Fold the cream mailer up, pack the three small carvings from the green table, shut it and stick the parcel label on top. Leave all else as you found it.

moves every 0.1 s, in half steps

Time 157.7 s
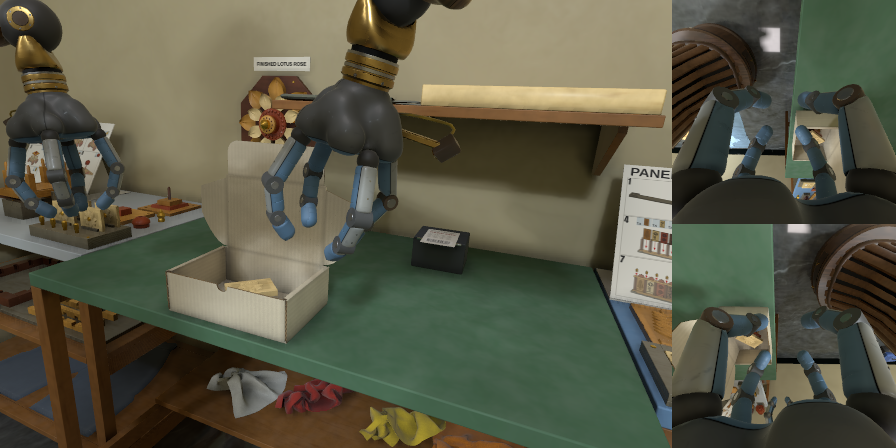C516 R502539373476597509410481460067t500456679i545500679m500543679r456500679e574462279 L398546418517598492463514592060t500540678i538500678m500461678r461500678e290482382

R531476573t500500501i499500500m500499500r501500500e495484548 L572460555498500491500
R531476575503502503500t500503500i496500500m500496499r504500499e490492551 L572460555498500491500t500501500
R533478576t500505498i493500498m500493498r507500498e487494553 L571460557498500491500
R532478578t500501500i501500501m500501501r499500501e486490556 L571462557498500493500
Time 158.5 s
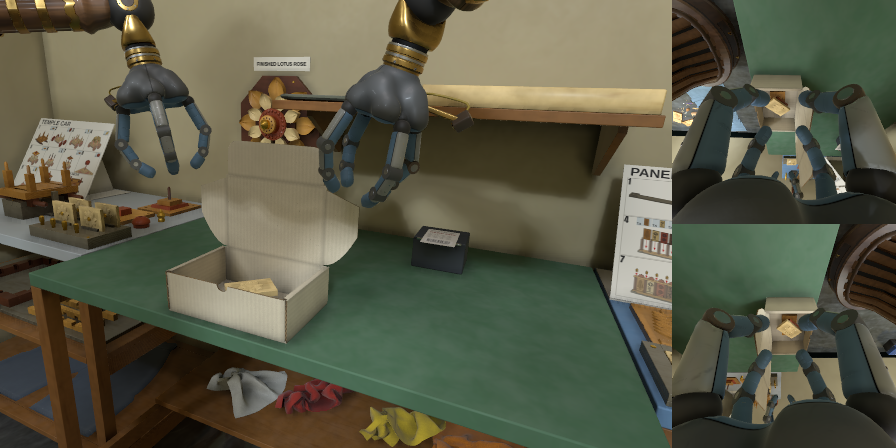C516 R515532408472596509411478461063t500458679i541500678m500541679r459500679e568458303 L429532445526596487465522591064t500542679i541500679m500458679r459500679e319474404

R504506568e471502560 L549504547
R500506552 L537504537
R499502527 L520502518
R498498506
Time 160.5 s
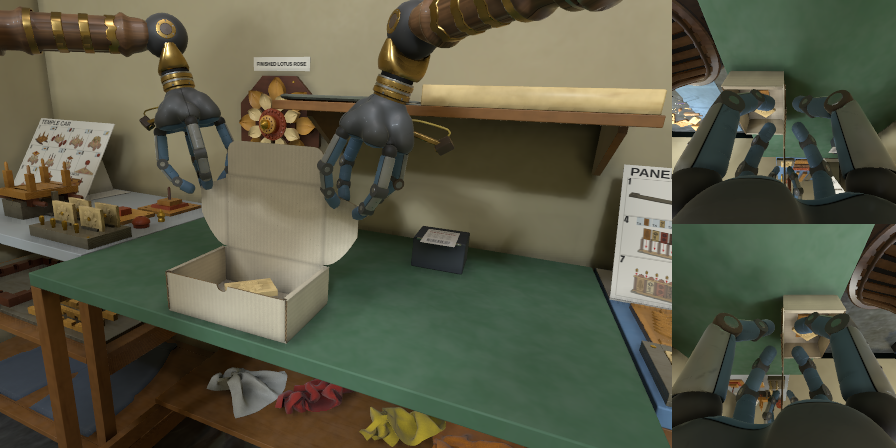C516 R513542421472596511410479461041t500469679i533500679m500530679r471500679e562463313 L440542452527596488465521591042t500530679i531500679m500468679r469500679e331476407

R492518498t500505500i495500500m500495500r505500500e493504510 L505520495t500495500i494500500m500505500r506500500
R493516496501504498500t500505500i495500500m500495500r505500500e494506507 L504518495502498501500t500495500i494500500m500505500r506500500
R492510492502516499500t500505500i495500500m500494500r506500500e501512490 L499510487502486499500t500495500i494500500m500505500r506500500
R488502482506530500500t500505500i495500500m500495500r506500500e511510476 L494502478505470497500t500494500i494500500m500505500r506500500
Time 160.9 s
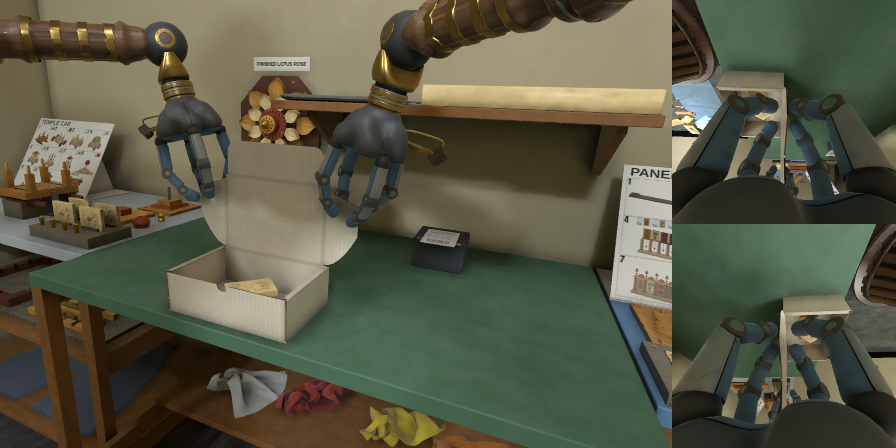C516 R511545420474596514407480469029t500475679i527500679m500524679r477500679e562464312 L441545451528596491458520589030t500523679i524500679m500474679r476500679e331478405

R488498478507536498500t500505500i495500500m500495500r506500500 L492498475505464497500t500494500i494500500m500505500r506500500
R488498478505536497500t500505500i495500500m500494500r506500500 L492498475505462497500t500494500i494500500m500505500r506500500
R486500482504536499500t500500499i494500500m500494500r506500500 L496498478503462497500t500499499i494500499m500506499r506500499
R487500486502536501500t500498500i494500500m500494500r506500500 L498500479501462496500i494500499m500506499r507500499
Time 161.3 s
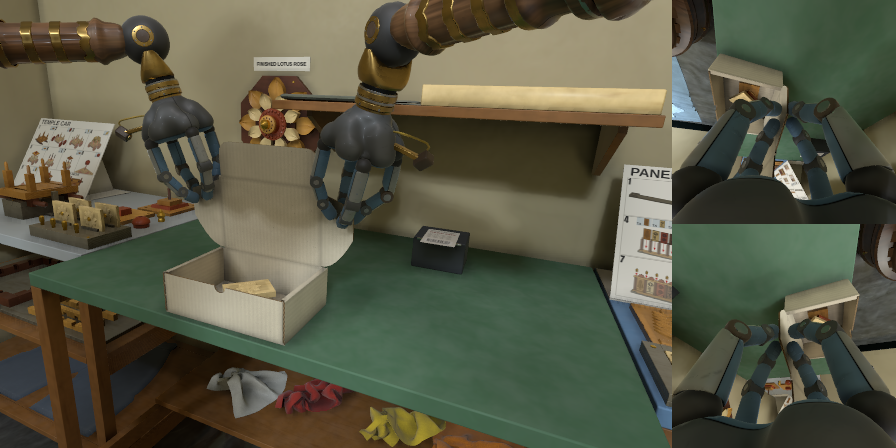C516 R509545417481595524402481495020t500478679i521500679m501518680r484500680e565466305 L439545446531595503435519574021t500520679i517500679m501480679r484500679e323484401

R485500486501538502500i494500500m500499499r505500499 L499502481501464498500i494500499m500500499
R485500486502538501500i494500499e500510492 L499502481501464498500t500494498i496500498m499504498r504500498
R485500486502538501500i494500499e497512497 L502500480501462498500t500490496i492500494m499509495r508500494
R482500489501538502500t500503498i497500498m498496498r504500498e493516502 L504500478501462498500t500487494i489500492m498514493r512500492
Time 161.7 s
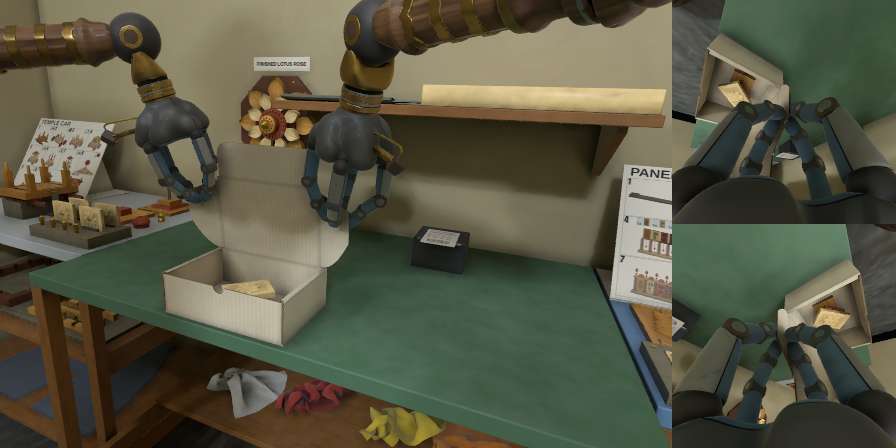C516 R506545414488595530405480523022t500475680i514500679m502517678r487500679e566468302 L440545443530595512417520552015t500518679i512500676m503483677r490501676e321489397

R482500491501538502500t500508497i493500496m498490496r509500495 L505500481499462498500
R481500493501538502500t500511495i489500493m498486493r514501492 L507498481499462498500r508499495e514516496
R479500494501538502500t500511495i489500493m497486493r514501492 L507498481501462498500
R479500494502538501500 L507500481501462498500
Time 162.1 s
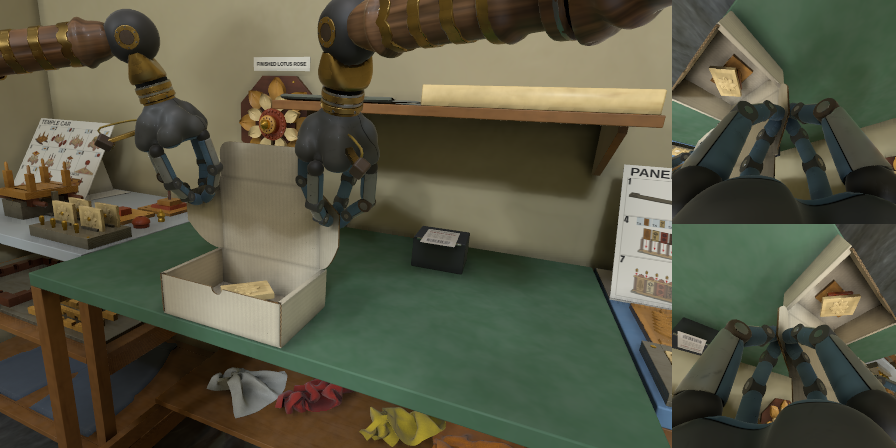C516 R503545413495594534415479549011t500481677i511498676m503511677r491496677e564473302 L441546439527594520406521527011t500516678i511500676m503486676r491501675e322494395

R479500494504536501500 L510500480501462496500
R479502494506536502500r512504493 L510500480503464497500
R477502494506538500500m498489494 L512502480504464495500
R477504494506538500500e478526519 L512504479504462495500
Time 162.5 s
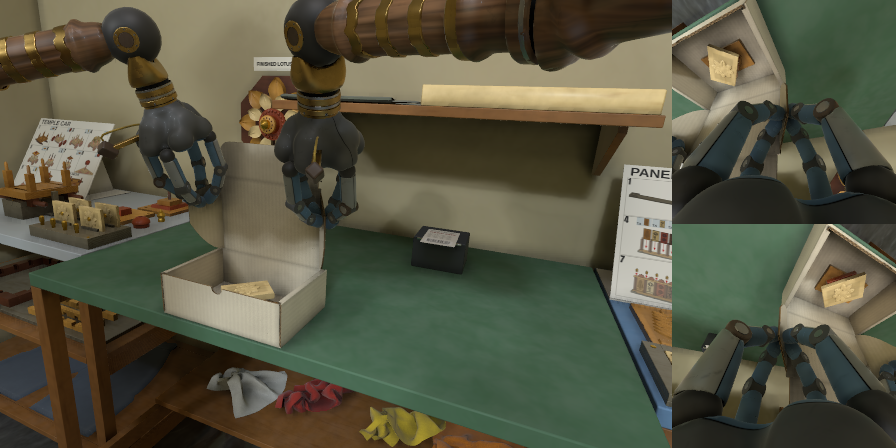C516 R500546412505593537432476570009t500482677i511498676m502511676r491496677e561479303 L442546436523593529403524500009t500515678i511500676m502486676r490502676e326500391

R477506494506536500500 L510504478504462493500
R477506494508536500500 L512506480506464493500
R474508495510536501500r513505493 L512506479508466492500
R474510495512536501500 L512508479509466490500m500507496r509497495
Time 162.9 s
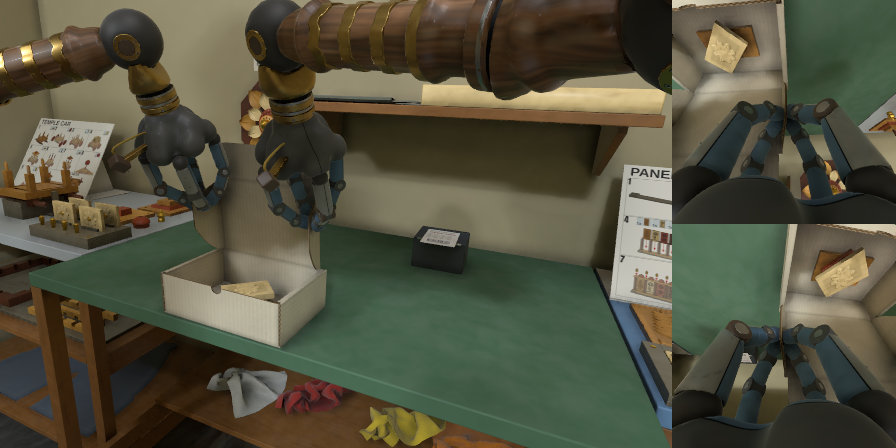C516 R496546411514590540451471582008t500482677i511498676m501510677r491495677e556486305 L444547433520590538407530477009t500515677i511500676m501487676r490502676e331507387

R476514491517532499500i491502495r513506493 L508512477511468489500t500493496i491501495m499508495e520534474
R475518487520528495500i491501495r513506492 L506516473516472488500
R479526479525518492500 L498524470525482486500
R481534472532506488500e492538460 L492532469531494486500
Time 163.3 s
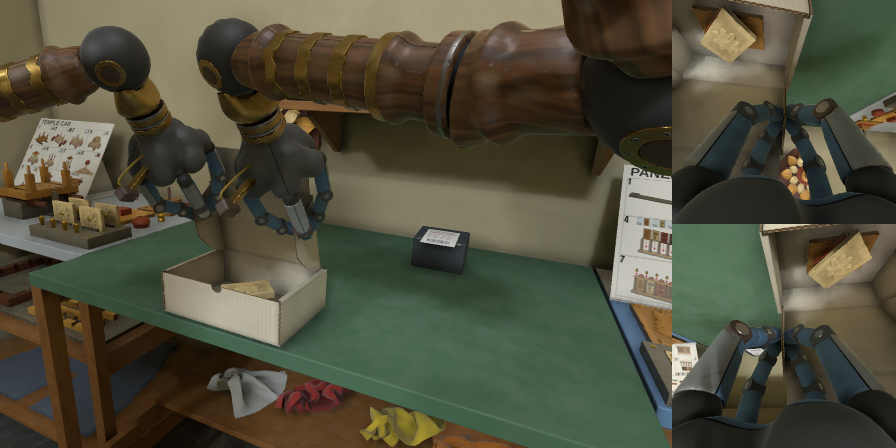C516 R492549407526581552468456584008t500483676i511499676m501511677r491496677e551495303 L445550428520581556418545465008t500514677i511499676m501487676r490502676e331516379

R484538468533498484500i491500495 L488536468535502487500
R487542471532494482500 L488538470534504489500e446518454
R491544474533492480500i491499495 L489540474534506491500e450508465
R492546477531492480500 L488542478535510493500e454502471
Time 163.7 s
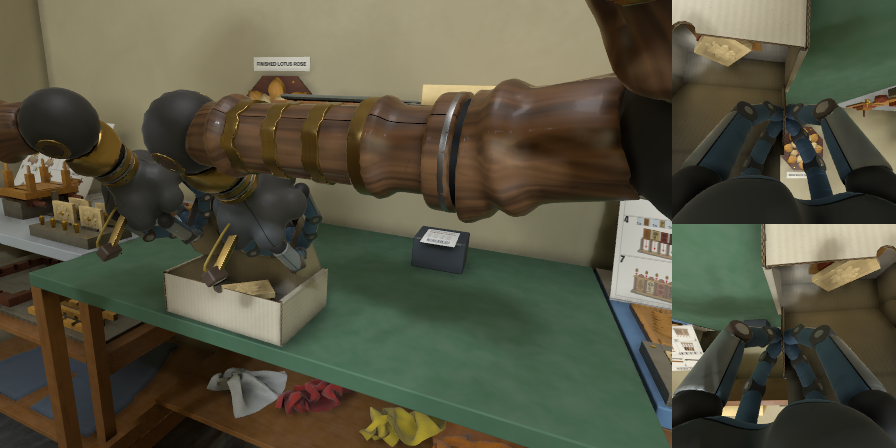C516 R490556402534561572459441569008t500483676i511499676m501511677r490496677e551501293 L442557422528561574422559481008t500514677i511499676m501487676r490502676e320520368

R492548477524490482500r513506492 L488544478530510496500t500494497i491503495r510496494e462500479
R494546478516490486500 L489542480521508498500
R497532487507494491500i491498495 L493528488510506501500
Rm499489493
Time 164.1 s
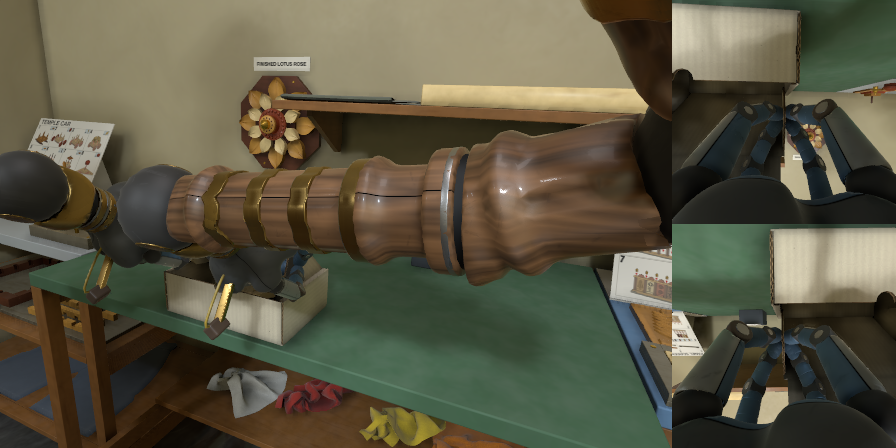C516 R489562398535549580450437560007t500484676i511500676m501511677r490497677e551505288 L440563420534548581423563494007t500514677i511499676m501487675r489501676e313520364

L501504498i490504494
hold
Rt500503498i493498496m499492495r511504494 Lt500496498i492503496m499506497r508497495
Rt500501500i498499499m500497499r504501499 Lt500499500i497501499m500502499r503499499
Rt500499500i501500500m500501500r499500500 Lt500501500i501500500m500499500r499500500
Rt500499500i501500500m500501500 Li502500500m500499500r499500500
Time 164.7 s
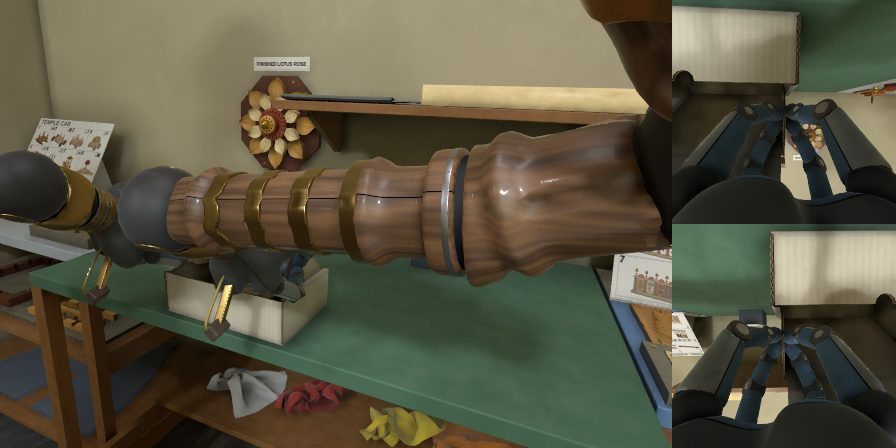C516 R489562398535549580450437560009t500483677i512500677m501512678r488497678e551505288 L440563419534549581423563494009t500515678i512499677m501486676r488501677e313520364

Rt500498500i502500500m500501500r499500499 Lt500502499m500498499r499500499
R500502500t500497500i503500500m500502499r499500499 L501502498499500502500t500502500i503500500m500497500r499500500
Rt500493500i508500500m500507499r493501499 Lt500507500i507500500m500493500r493499500
Rt500487501i515500501m500516501r481503500 Lt500514501i514501501m500486502r484499501
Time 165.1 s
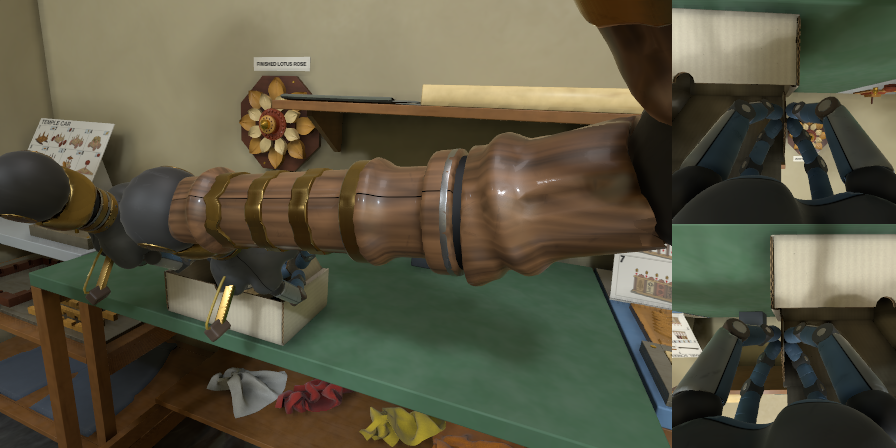C516 R489563399535550579450438561016t500479676i516500676m500515677r485497678e550505288 L440563420533549580422562494016t500519677i516499676m501483676r484502677e313520364

Rt500488502i515500502m500516502r478504500 Lt500515501i515501502m499486503r480498501
Rt500493502i511500502r487502501 Lt500509501r482498501
Rt500499501r496501501 Li506500501r493499501
Ri503500501 Lt500500501i503500501r501500501
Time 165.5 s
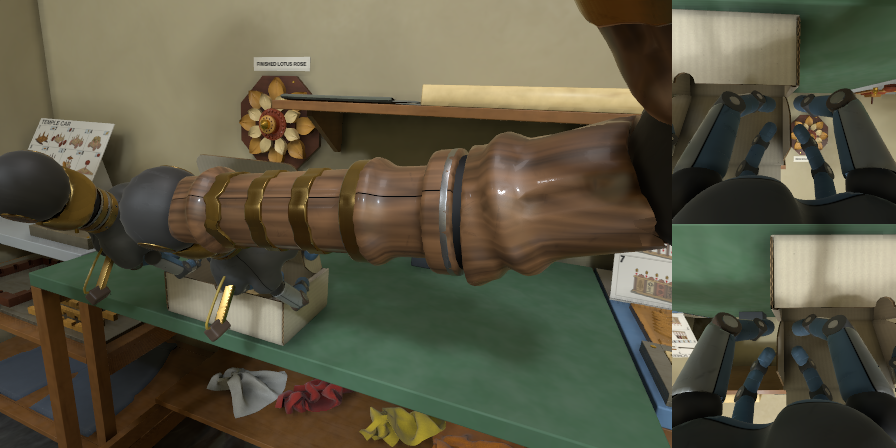C516 R489563399534550579450438561043t500468679i530500678m500530678r466500678e550505288 L440563419533550580422562494043t500532679i530500678m500469678r464499678e313520364

Rm500501500r502500500
Rr501500500 Lt500499500r503500500
hold
Rr500500501
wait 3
R499498498
L499498498
R499498498
hold
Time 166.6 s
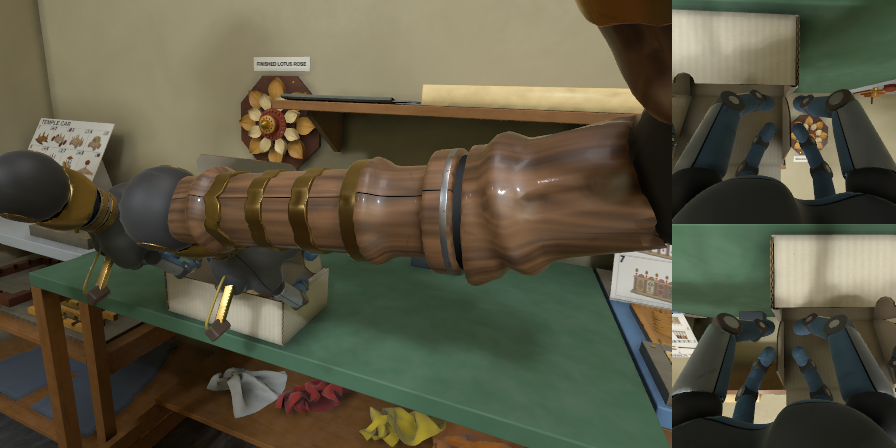C516 R489563399535550579450438561043t500468679i532500679m500531679r468500679e550505288 L440563419533550580422562494043t500532679i531500679m500469679r467500679e313520364

hold
R493484481 L490484483
R489466466 L479470471499502502500
R503448453493500502500 L452466485496510505500
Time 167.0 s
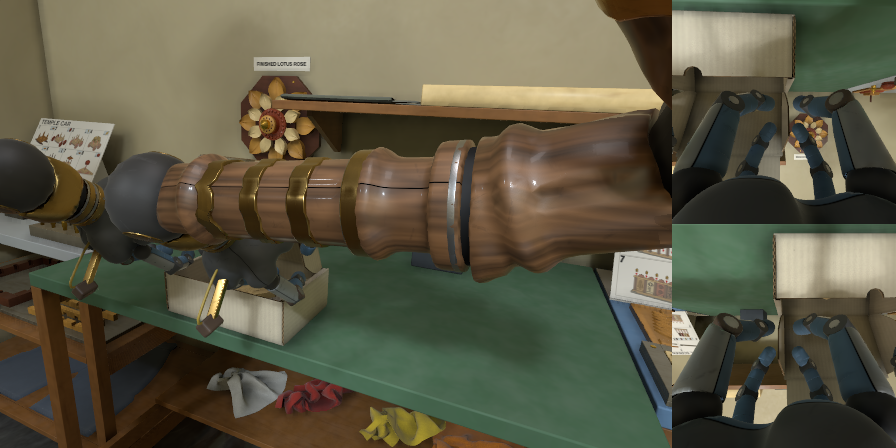C516 R488560395534550580450438561043t500468679i532500679m500531679r468500679e551504287 L438560416533550580422562494043t500532679i531500679m500469679r468500679e311519364

R521436446486500506500e541456474 L424472512493520510500
R531432450479500509500e547444472 L412482533491528516500e390412508
R534432460476500510500e543444473 L417490545489530518500e396422485
R528438475479502509500e533452486 L440498552489532518500e428408519
